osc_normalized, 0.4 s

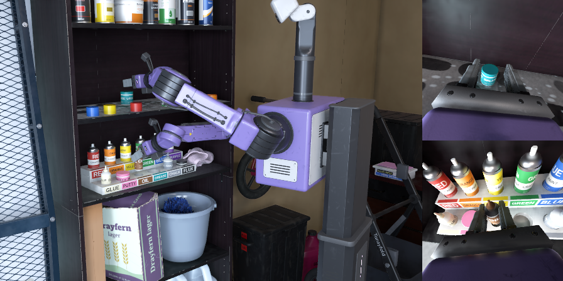R 673 80 965, 85 -7 -53, -9 -100 0, 29. L 731 29 1243, 95 -29 -14, -29 -96 0, 55. Base. Camera -499 1412 1422, 52 -83 -22, -85 -53 0

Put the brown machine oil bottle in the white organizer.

[0.001, 0.001, -0.086, 0.000, 0.000, 0.000, 0.99, 0.167, -0.050, -0.130, 0.000, 0.000, 0.000, -0.49, 0.000, 0.000, 0.000]
